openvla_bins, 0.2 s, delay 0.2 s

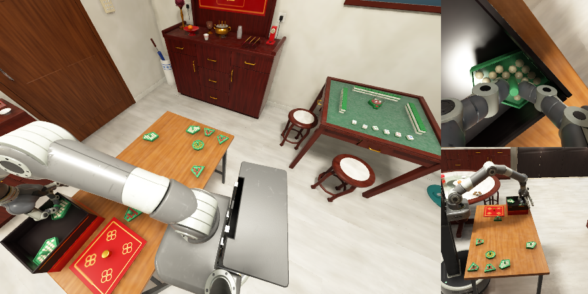R -763 267 675, -4 53 85, -32 -81 49, 7, tips 0 -17 176, 30 96 176, 0 13 178, -30 94 176. Base. Head -76 53. Camera 812, 0 -60 -80

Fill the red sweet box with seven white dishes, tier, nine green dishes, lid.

128 128 128 128 128 128 26 128 126 128 128 128 128 128 131 128 128 128 128 128 128 128 128 128
